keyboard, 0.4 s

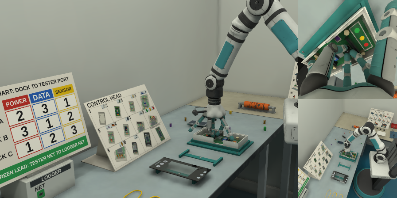R 294 573 1533, 1 100 -1, 61 0 79, 12, tips 0 -13 146, 109 -35 133, 9 12 147, -9 11 147, -106 -35 135. Base. Camera 616, -1 25 97, 100 3 0

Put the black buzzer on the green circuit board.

> f2 x4
